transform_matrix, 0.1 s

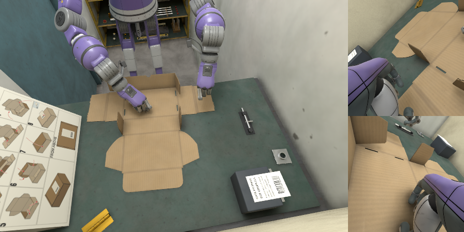R 575 -20 861, 0 -1 -100, 64 77 -1, 24, tips 15 20 105, 17 73 106, 6 44 72, -10 41 64. L 590 248 936, -9 4 -99, -95 31 10, 27, tips 16 -17 106, 16 -76 108, 6 -43 74, -10 -41 66. Base. Camera 1073 72 1557, -52 6 -85, 16 99 -3
right matrix: -0.771 0.637 -0.002 0.575 0.637 0.771 -0.008 -0.020 -0.004 -0.008 -1.000 0.861; gripper: 0.024; thumb: 0.015 0.020 0.105; index: 0.017 0.073 0.106; middle: 0.006 0.044 0.072; ring: -0.010 0.041 0.064
left matrix: -0.311 -0.946 -0.094 0.590 -0.950 0.308 0.044 0.248 -0.013 0.103 -0.995 0.936; gripper: 0.027; thumb: 0.016 -0.017 0.106; index: 0.016 -0.076 0.108; middle: 0.006 -0.043 0.074; ring: -0.010 -0.041 0.066
base: 0.000 0.000 0.000

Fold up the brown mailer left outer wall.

right matrix: -0.769 0.639 -0.009 0.572 0.639 0.769 -0.009 -0.023 0.001 -0.013 -1.000 0.847; gripper: 0.026; thumb: 0.016 0.019 0.106; index: 0.016 0.076 0.107
left matrix: -0.329 -0.938 -0.111 0.623 -0.944 0.327 0.037 0.266 0.002 0.117 -0.993 0.903; thumb: 0.016 -0.018 0.106; index: 0.016 -0.077 0.108; ring: -0.010 -0.041 0.065
